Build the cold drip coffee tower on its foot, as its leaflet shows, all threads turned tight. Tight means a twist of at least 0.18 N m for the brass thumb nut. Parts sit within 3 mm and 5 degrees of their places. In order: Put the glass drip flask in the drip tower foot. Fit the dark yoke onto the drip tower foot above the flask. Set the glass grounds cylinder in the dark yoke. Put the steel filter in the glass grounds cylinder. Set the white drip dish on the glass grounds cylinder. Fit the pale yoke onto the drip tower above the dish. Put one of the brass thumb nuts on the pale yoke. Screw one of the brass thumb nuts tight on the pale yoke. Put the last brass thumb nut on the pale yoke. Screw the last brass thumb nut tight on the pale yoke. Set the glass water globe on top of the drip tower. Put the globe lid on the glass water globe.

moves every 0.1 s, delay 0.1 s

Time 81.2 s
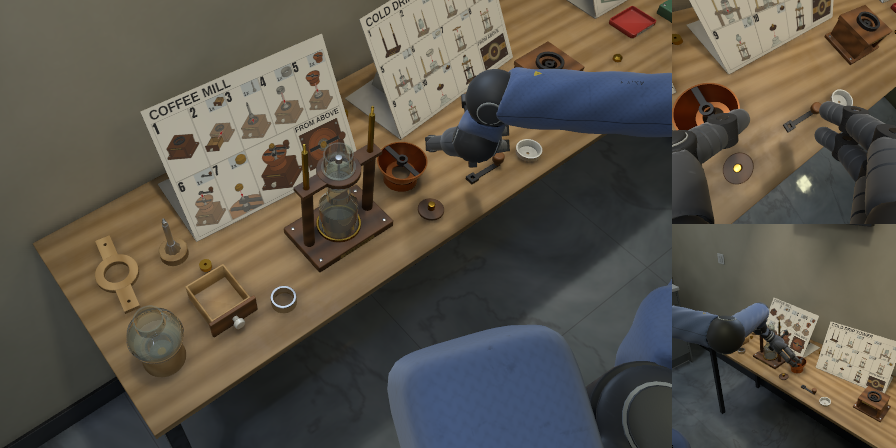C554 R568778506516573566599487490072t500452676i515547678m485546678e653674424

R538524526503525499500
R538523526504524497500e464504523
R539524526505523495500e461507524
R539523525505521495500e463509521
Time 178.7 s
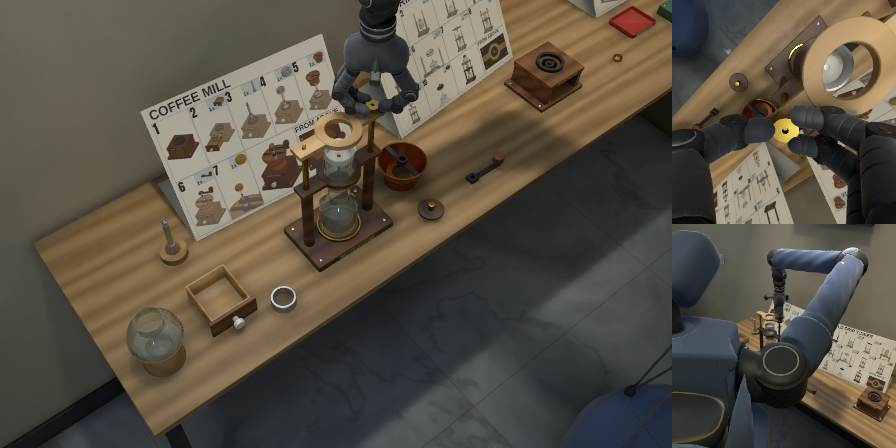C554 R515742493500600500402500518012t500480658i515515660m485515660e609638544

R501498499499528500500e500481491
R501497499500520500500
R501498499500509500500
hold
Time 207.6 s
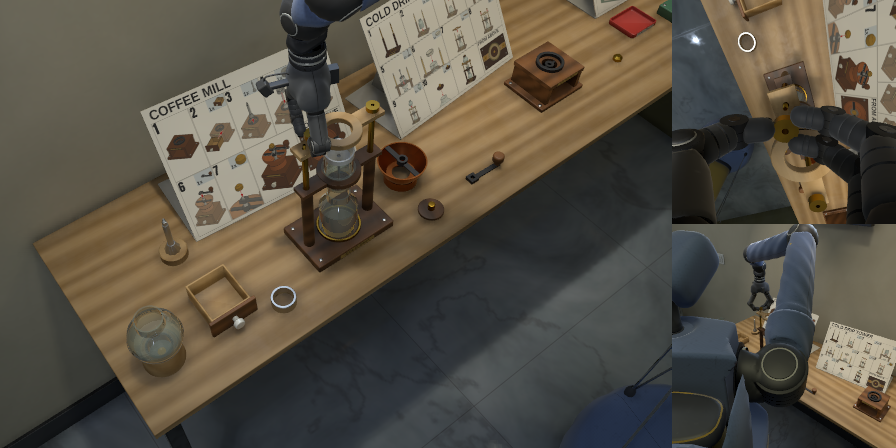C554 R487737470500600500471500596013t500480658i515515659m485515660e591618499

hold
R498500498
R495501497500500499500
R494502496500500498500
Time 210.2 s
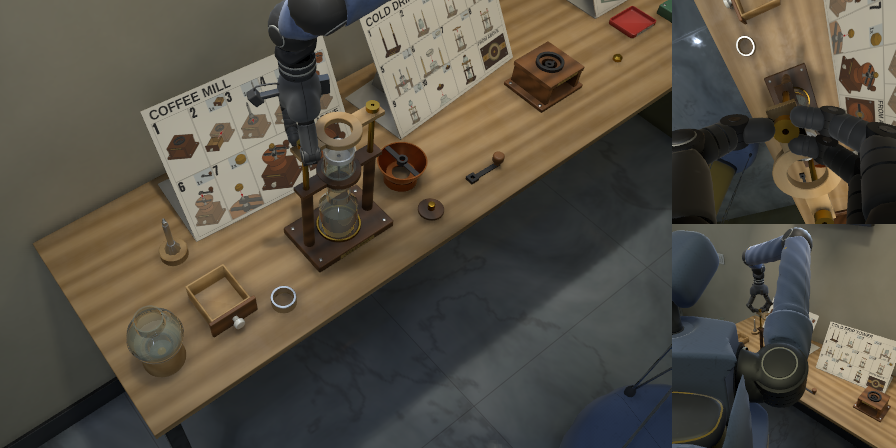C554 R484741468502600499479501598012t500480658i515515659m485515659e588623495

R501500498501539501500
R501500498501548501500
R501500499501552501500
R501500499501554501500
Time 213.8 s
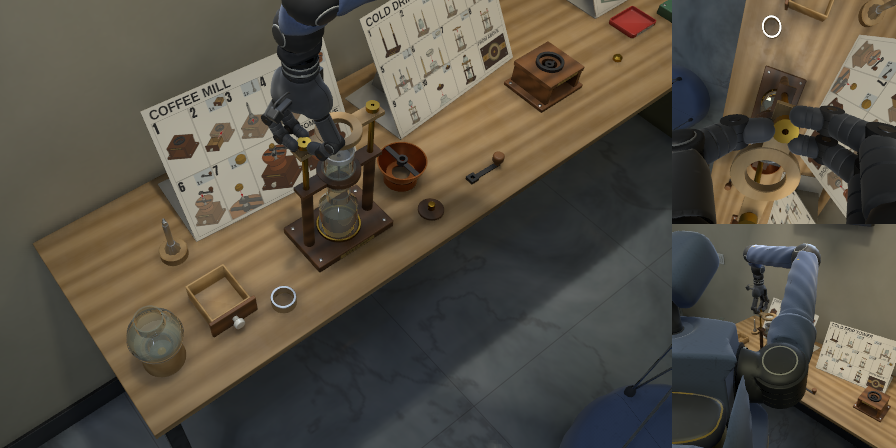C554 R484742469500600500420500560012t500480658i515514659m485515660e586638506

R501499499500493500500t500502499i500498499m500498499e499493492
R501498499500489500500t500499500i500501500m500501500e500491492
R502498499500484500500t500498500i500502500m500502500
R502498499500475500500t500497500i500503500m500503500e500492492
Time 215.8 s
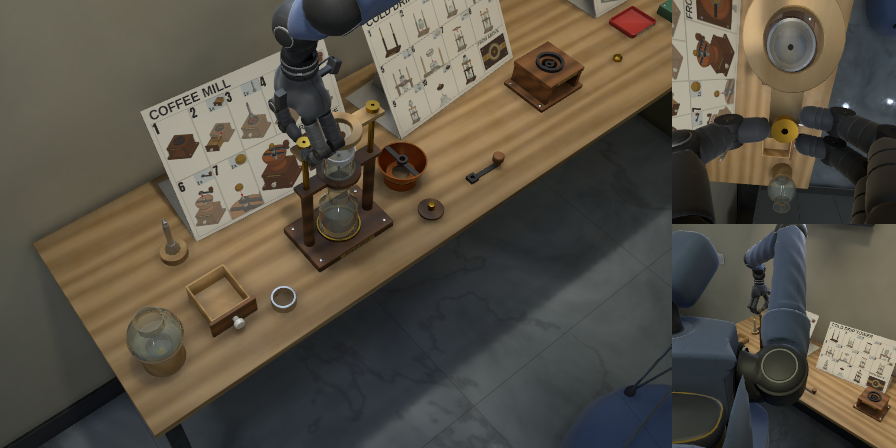C554 R483741469500600500577500437025t500475658i515523660m485523660e591612489

R501498497500451500500e496506497
R501499497500452501500e496506498
R501499498501451501500e497505498
R501498498501451501500e496506498
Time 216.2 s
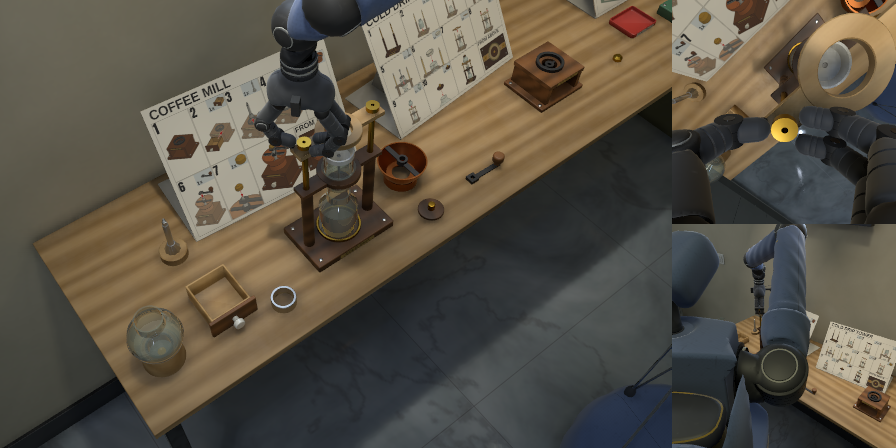C554 R483741469500600500600500493025t500475658i515523660m485523660e591612488

R501498498500450500500e496506498
R501499498500451500500e496506498
R502499498500451500500e497506498
R502498498500451500500e497506498
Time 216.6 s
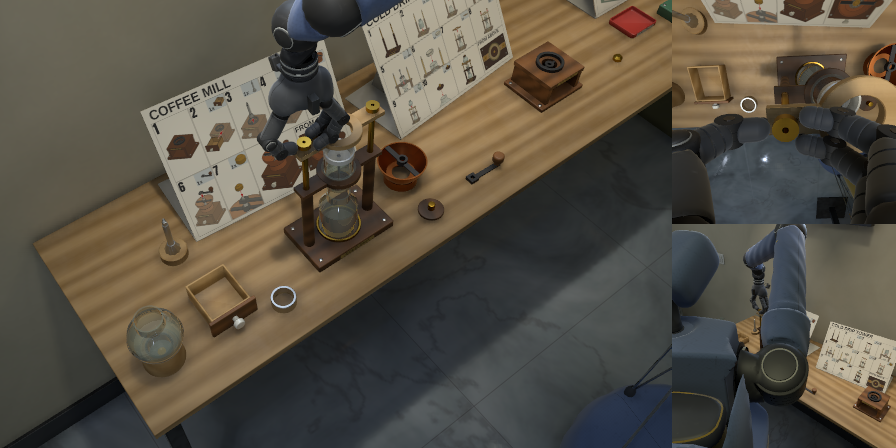C554 R483741468500600500574500567025t500475658i515523660m485523660e591612488

R502498499500451500500e497506498
R501498499500451500500e497505498
R502499498500450500500e497506499
R502499498500451501500e497505500
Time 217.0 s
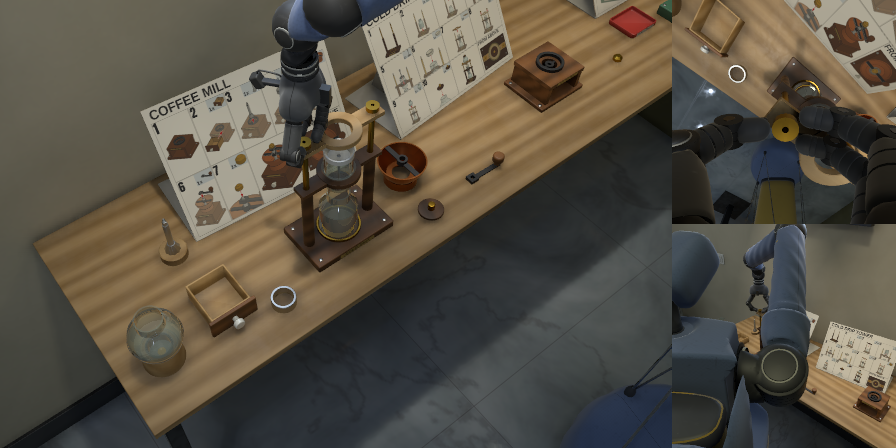C554 R484741468500600500512500599025t500475658i515523660m485523660e591612488

R502499499500452501500e497505499
R502498499500459500500e497505498
R502498498500467500500e496506498
R501499498500480500500
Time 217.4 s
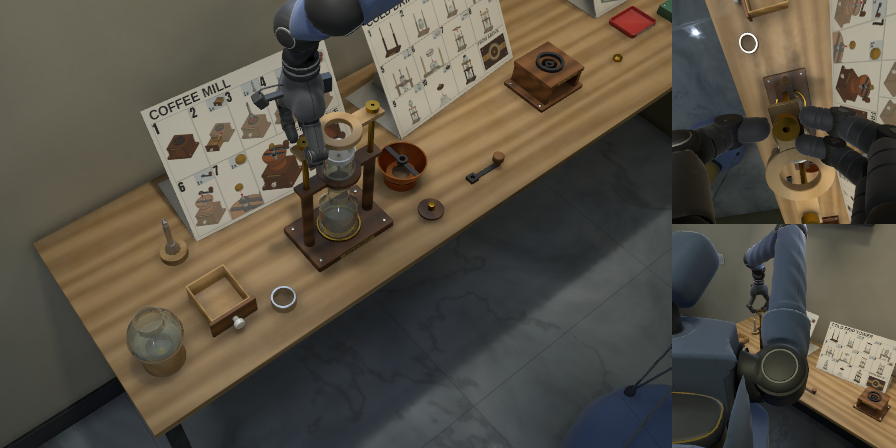C554 R484741468500600500454500589025t500475658i515523660m485523660e591612489

hold
hold
R501498499501502500500t500502501i500498501m500498501e496509501
R501499499501504500500t500505501i500496501m500496501e495512504
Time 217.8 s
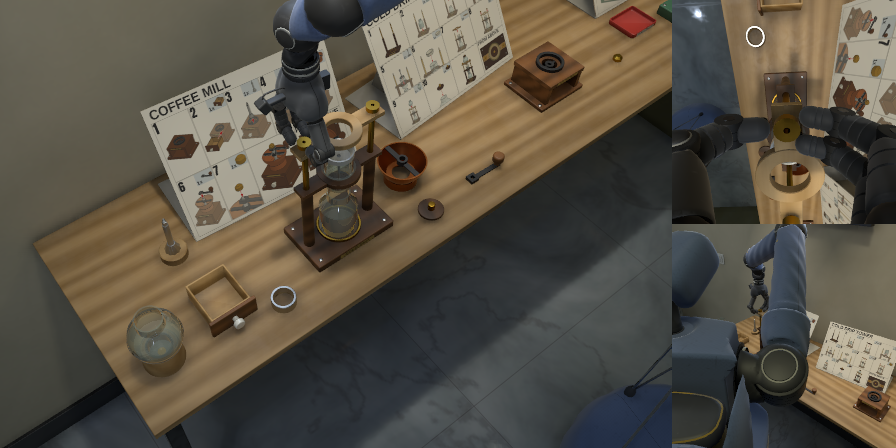C554 R484741468500600500448500586025t500475658i515523660m485523660e591612488

R501499499500507500500i500495500m500495500
R500499499500510500500t500504500i500495500m500495500
R500499499500514500500t500499500i500495500m500495500
R500499498501518500500i500498500m500498500
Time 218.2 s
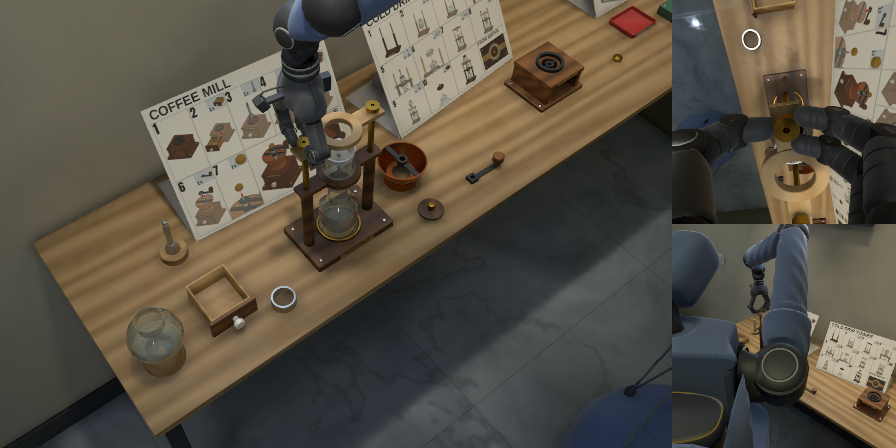C554 R484741468500600500461500592016t500479659i515518661m485517661e590614491

R501499499500527500500t500502498i500499499m500498499
R501499498500537500500t500505497i500497498m500497498
R500499499500548500500t500507496i500495497m500495497
R500498499500555500500
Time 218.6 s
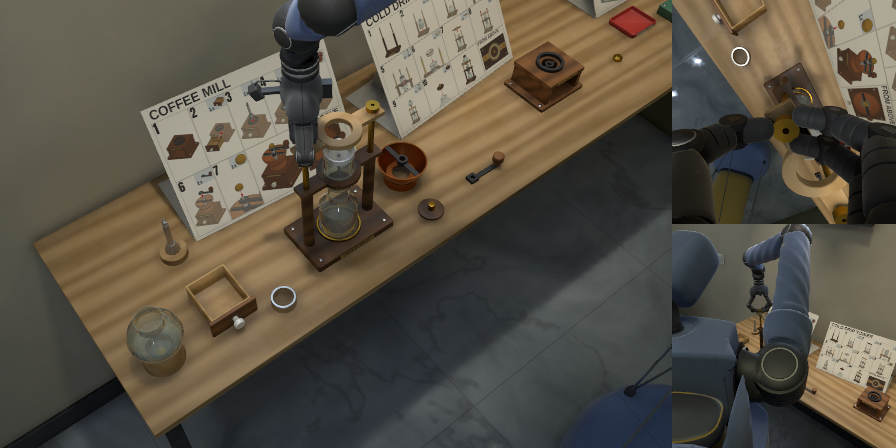C554 R484741468500600500501500600014t500480658i515517660m485517660e589618494

R500498499500557500500t500507497i500494497m500494497
R500498499500556499500i500495498
R500498499500557499500
R501498499501556499500
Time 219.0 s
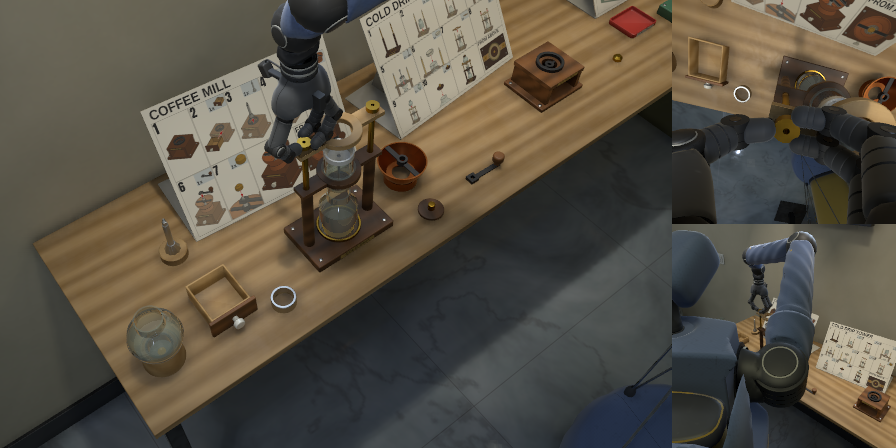C554 R483742468500600499574500568013t500481658i515516659m485516660e588626500

R501498499501555500500
R501498500500555500500
R502498500500554500500
R502498500500553499500e495518500
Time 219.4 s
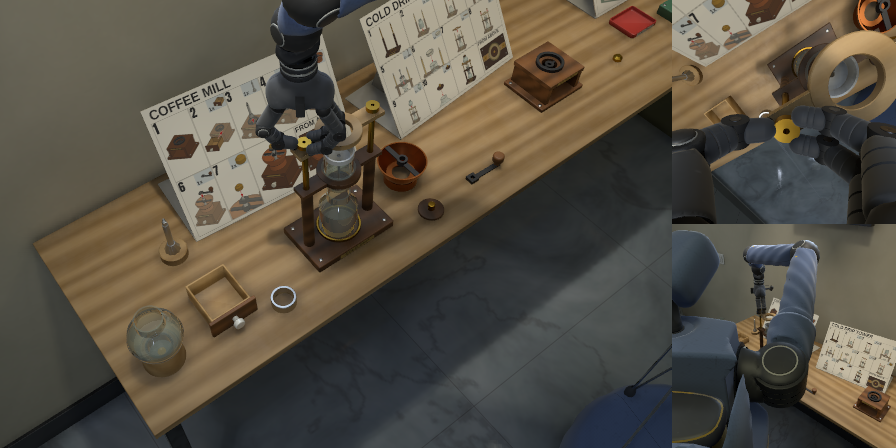C554 R483742469500600500600500495013t500481658i515516660m485516660e586634504

R502498499500554500500
R502497499500553500500
R502498499500551500500
R502498499500550499500
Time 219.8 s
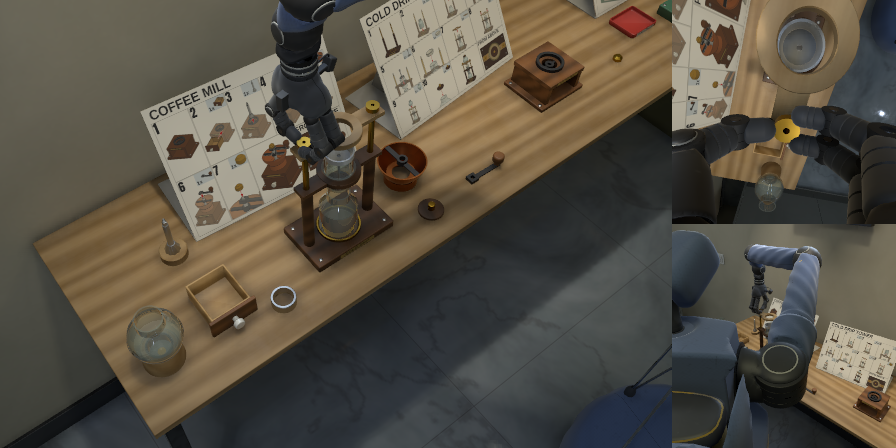C554 R483742469500600500568500427013t500481658i515516660m485516660e586640507

R502497499500550500500e496512498
R502498499500550500500e497508498
R502498499500550500500e498505497
R502498498500549500500e497504495
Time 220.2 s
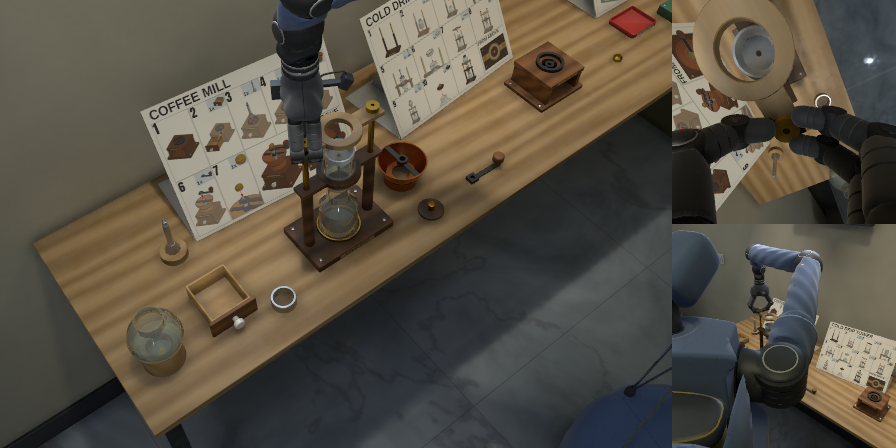C554 R484742469500600500494500400013t500481658i515516660m485516660e585645509

R502497498500549500500e498503496
R502497498500549500500e497503496
R502498498500549500500e497504496
R501498498500550500500e497504495
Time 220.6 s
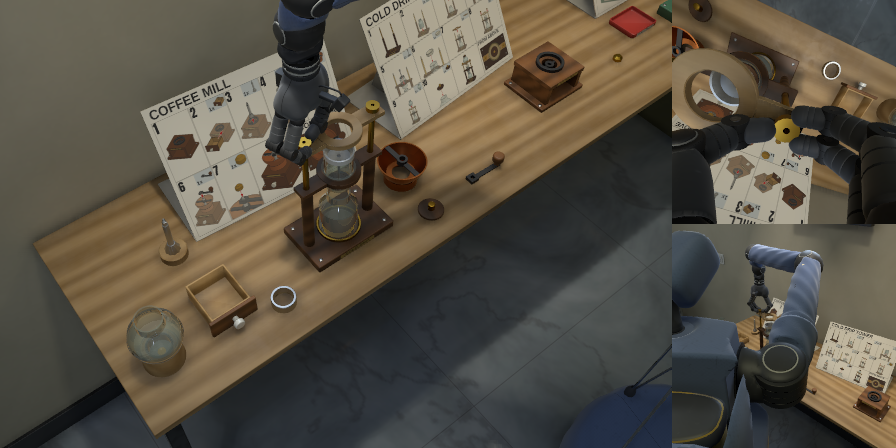C554 R484742469500600500431500428013t500481658i515516660m485516660e585645509

R501497498500550500500e497503494
R501497498500549500500e497504495
R501498498500549500500e498503496
R501498498500549500500e498501495
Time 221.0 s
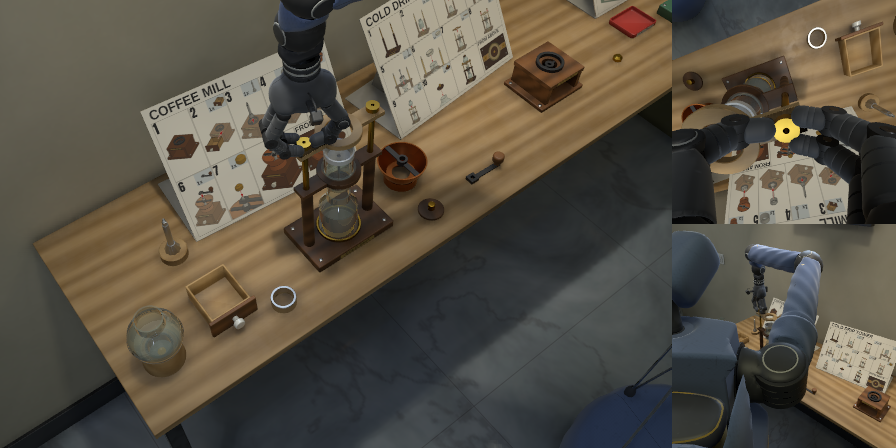C554 R484742469500600500402500482013t500481658i515516660m485516660e585645509

R501497498500545500500e499494493
R500497498500540500500e500487490
R500497498500533500500e500485489
R501497498500527500500e500487490
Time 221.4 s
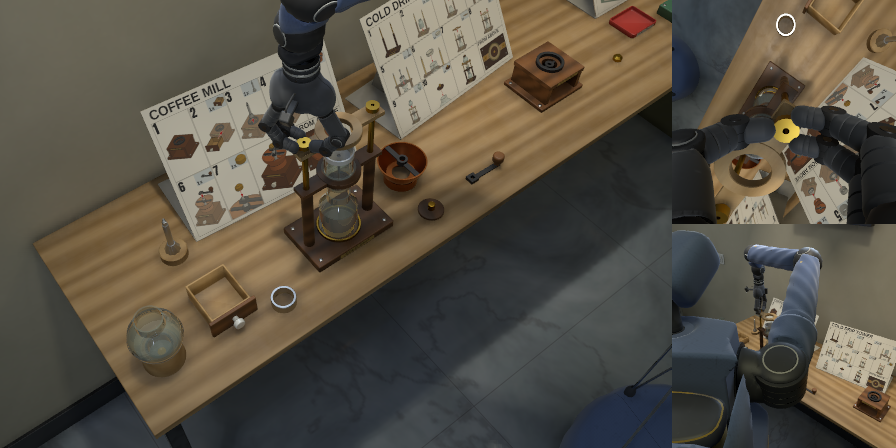C554 R484742469500600500410500543013t500481658i515516660m485516660e585641508

R501498498500516500500
hold
hold
R501497499
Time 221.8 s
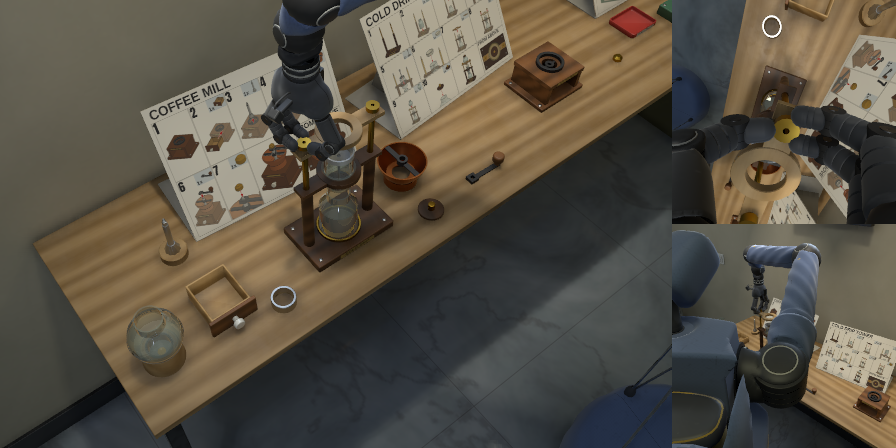C554 R484742469500600500420500560013t500481658i515516660m485516660e586637506

Rt500505497i500496498m500496498
R501497499500497500500t500502499i500499499m500499499
R501497499500494500500t500499500i500501500m500501500
R501497499500489500500t500498500i500502500m500502500
R501497499500484500500t500497500i500503500m500503500e499496493
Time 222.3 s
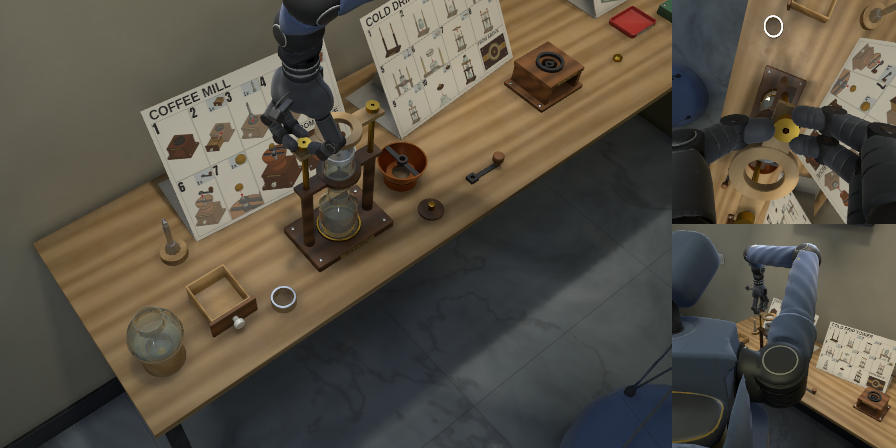C554 R484741469500600500417500556014t500480659i515517660m485516660e586637506

R501498499500474500500t500496500i500504500m500504500
R502498499500465500500t500496500i500505500m500505500
R502498499500456501500t500498500e499491492
R502498499500451501500
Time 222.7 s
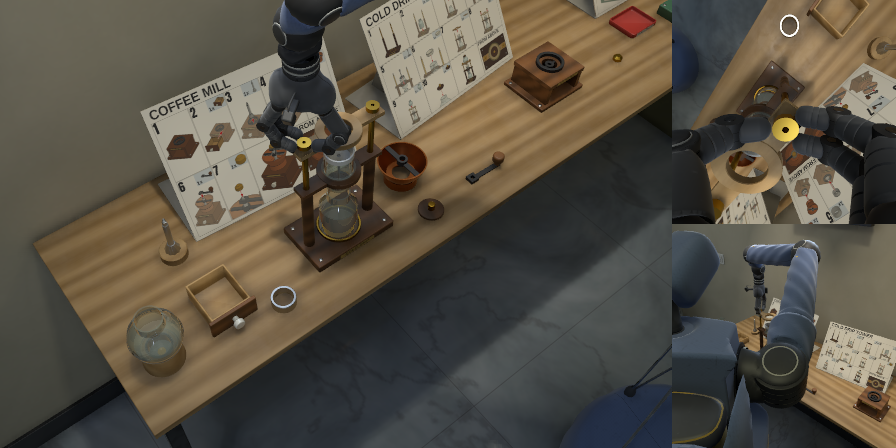C554 R484741469500600500403500524023t500475659i515521660m485520660e587634505

R501499499500446500500t500501500e500486486
R501499500500445500500
R501498499500445500500
R501498499500444501500e500486485
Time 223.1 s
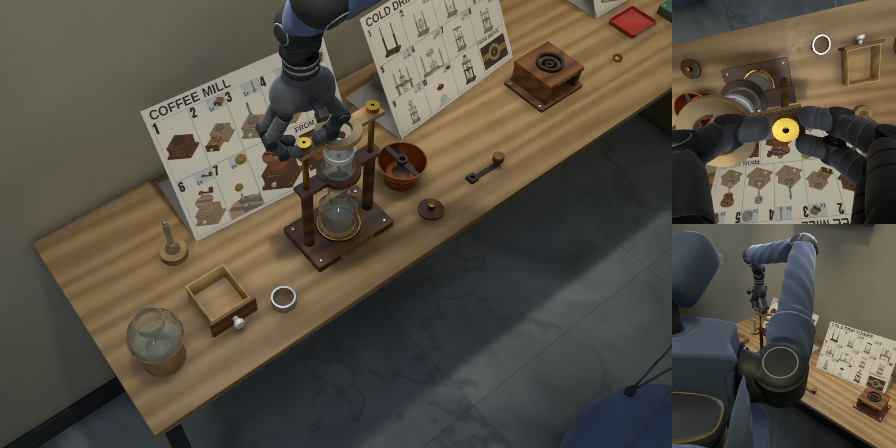C554 R484741469500600500418500442025t500475659i515523660m485523660e588625500

R500498499500444501500
R500498500500443501500
R501499499500443500500e500486479
R500498499500444500500
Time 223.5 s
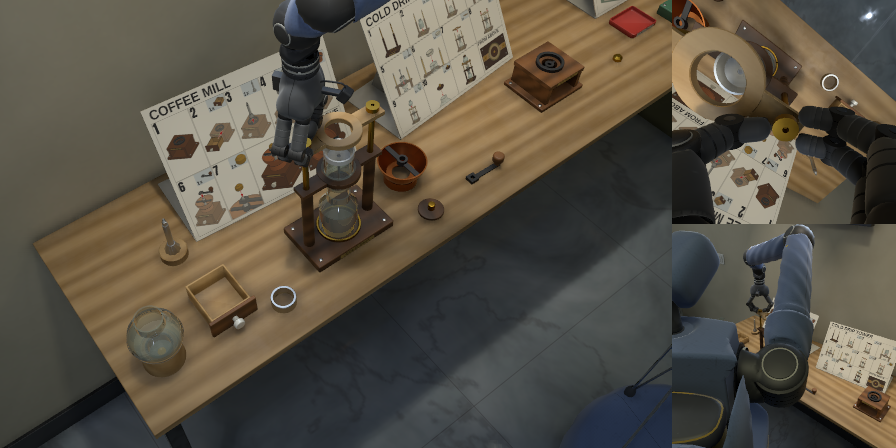C554 R484741469500600499475499403025t500476659i515523660m485523660e589619496

R500498498501446501500
R500498498500449501500e498497489
R501499499500450500500e498503496
R500499500500451501500e496506498
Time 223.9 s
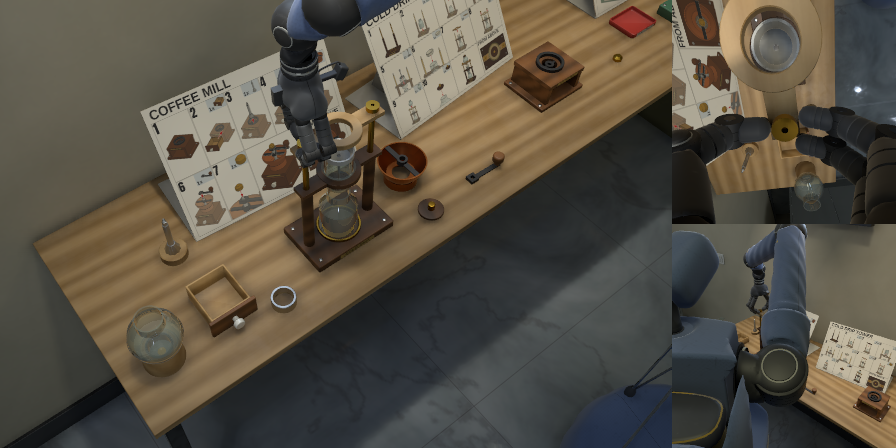C554 R483741469501600500552499414025t500476659i515523660m485523660e590612488

R501499499500451501500e496506498
R501498498500451500500e496506497
R501498497500451500500e496506497
R501498497500451501500e496505497
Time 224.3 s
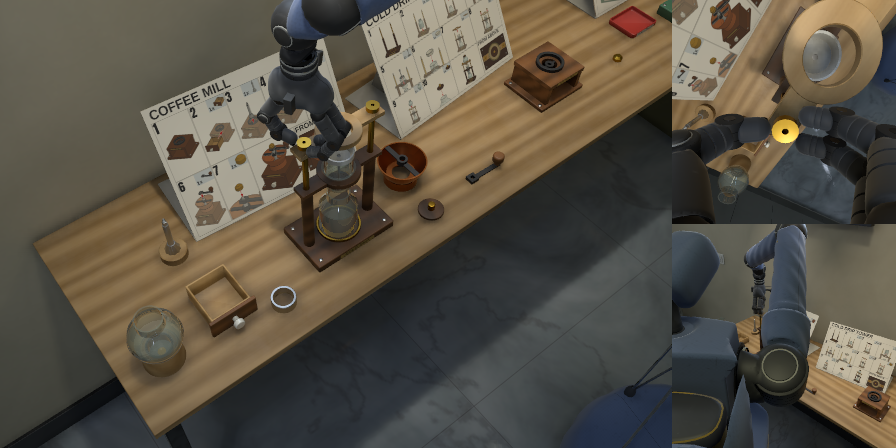C554 R483741469501600500595499469025t500476659i515523660m485523660e590612488

R501498498500451501500e496506498
R501498498501451500500e496508498
R501499498501451500500e496507497
R501499498500451500500e497505497
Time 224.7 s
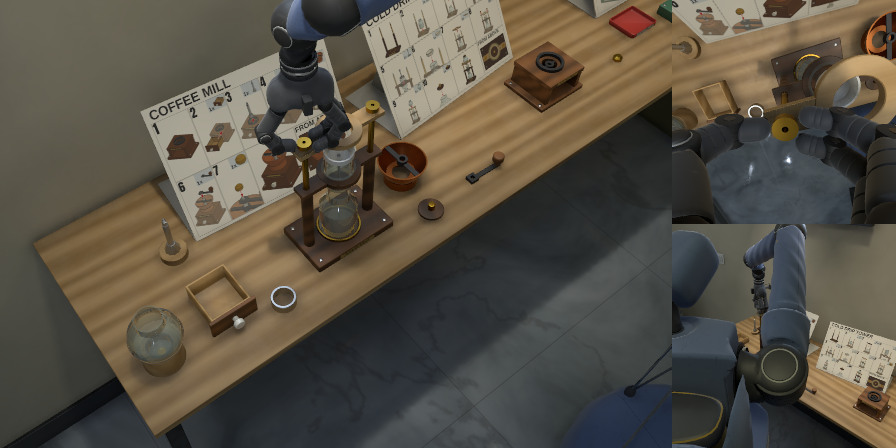C554 R483741469500600500588499547025t500476659i515523660m485523660e590613488

R502498498500451500500e497505498
R502498498500451500500e497506499
R502498498500451500500e497505499
R501499499500451500500e498504498
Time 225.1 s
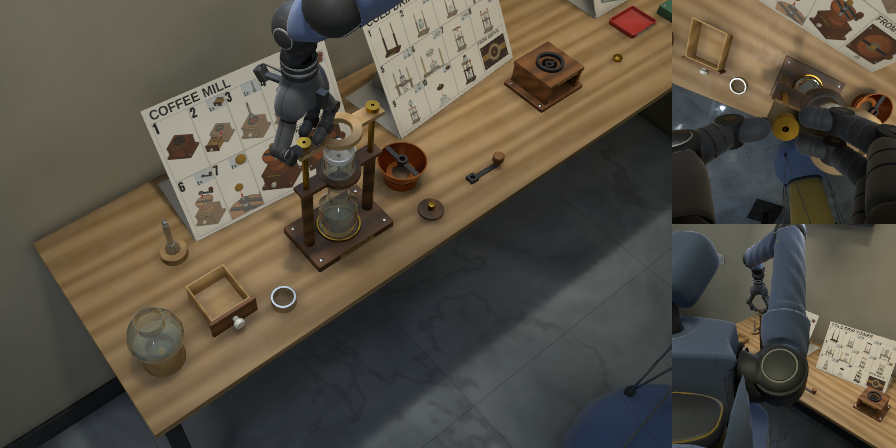C554 R484741468500600500545499590025t500476659i515523660m485523660e590612488

R502499499500450501500e498504500
R502499499500451500500e498505499
R502498499500459500500e497505499
R502498498500469500500e496506498
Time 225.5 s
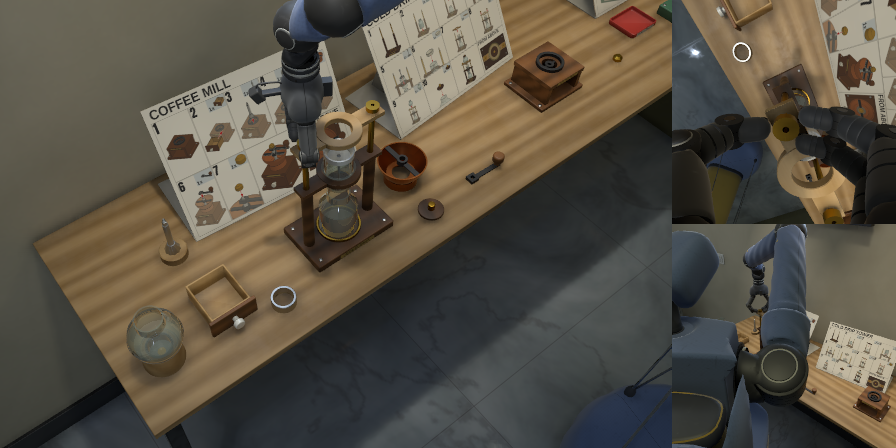C554 R484741469500600500468500595025t500476659i515523660m485523660e591612488

R501499498500482500500
hold
hold
hold
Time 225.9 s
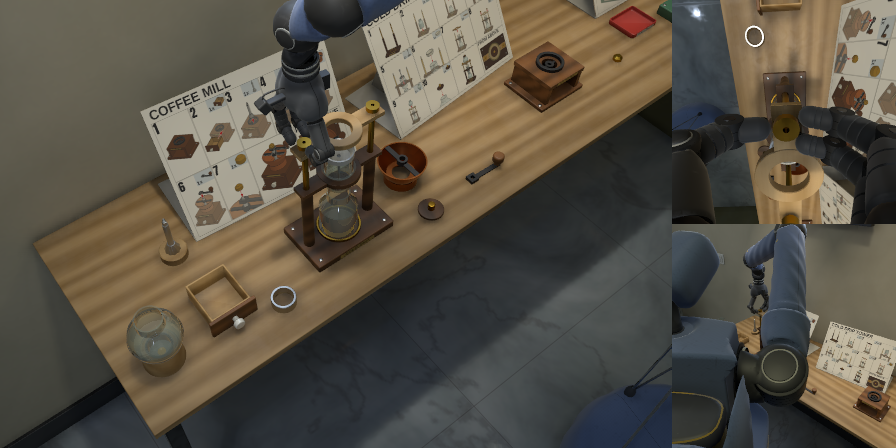C554 R484741468500600500448500585025t500476659i515523660m485523660e591612488

R502499499500502500500t500505500i500495500m500495500
R502499499500504500500e495511505
R501500499500507500500t500505500i500495500m500495500
R500500499500509500500t500498500i500499500m500495500
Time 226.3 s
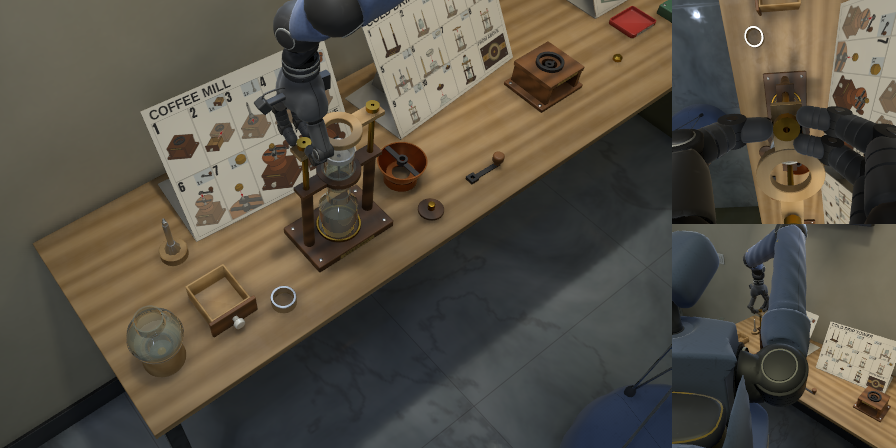C554 R484741468500600500450500587018t500479659i515520660m485520660e591612489

R500500499500514500500t500499499m500499499
R500499499500519500500t500503498i500498499m500498499
R501499498500528500500t500506497i500495498m500496498
R501498498501537500500t500507497m500496498
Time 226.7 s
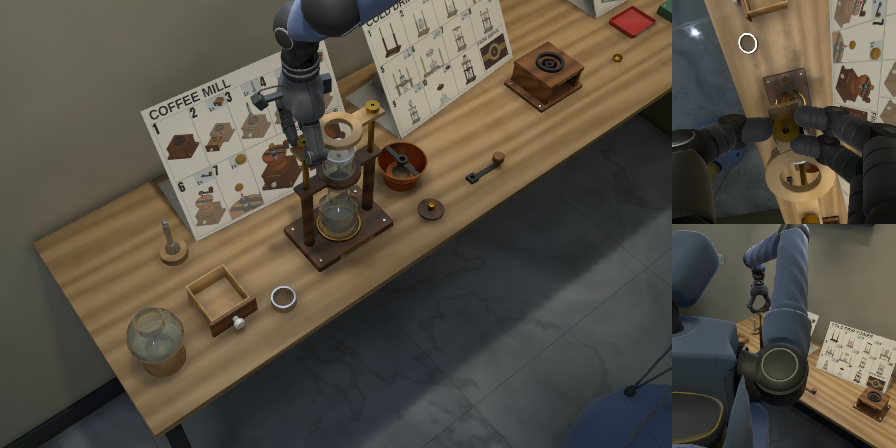C554 R484742468500600500468500595017t500479658i515519660m485517660e590615492

R500498499501547500500t500507497i500494498m500495498
R500498499500554500500m500495498
R500498500500556500500m500494498
R500498500500557500500t500507497i500494497
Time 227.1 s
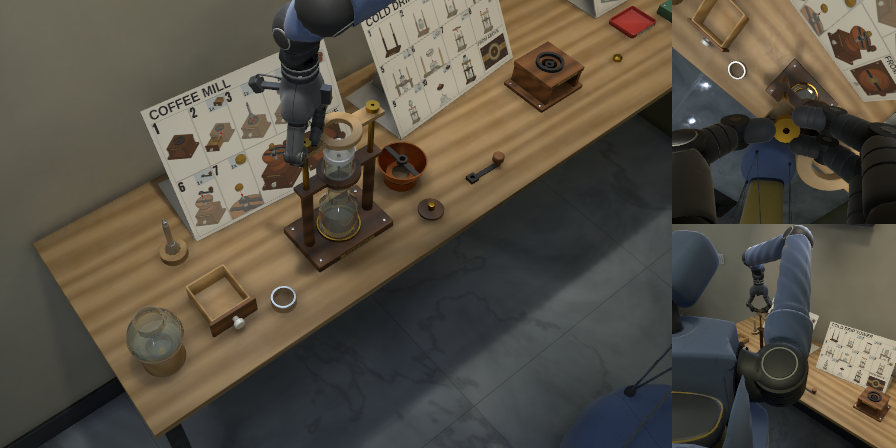C554 R483742468500600500541500591013t500481658i515516660m485516660e588624498

R500498500500556500500
R501498500500556499500
R501498500500556499500
R501498500500554500500
